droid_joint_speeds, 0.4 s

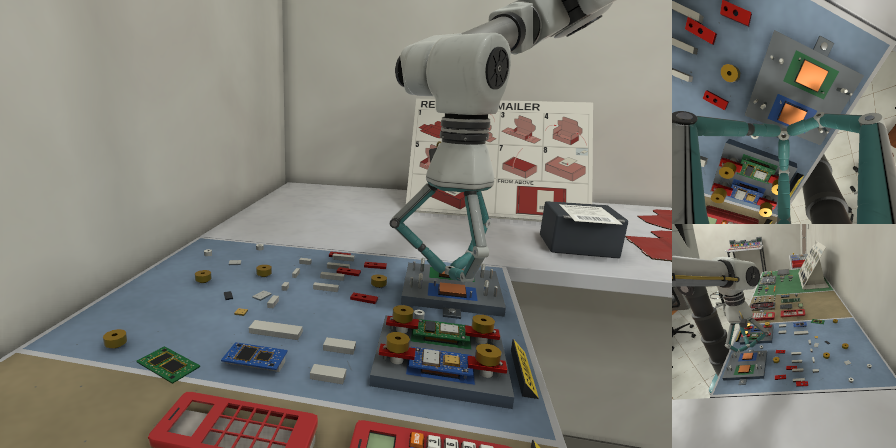R joints 45 77 -77 128 -118 72 61, 278 -280 28, 0 0 -100, -99 11 0, 10, tips 0 -12 167, 10 5 167, -10 6 167. Torso joints 492. Base. Camera 308 315 298, 21 -93 -30, -97 -22 2

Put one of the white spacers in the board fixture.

[-0.12, 0.20, -0.06, 0.15, -0.11, -0.15, -0.14, 1.00, 0.000, 0.000, 0.000, 0.001, 0.002, 0.001, 0.000, 0.000, 0.000, 0.000, 0.000, 0.000, 0.000]
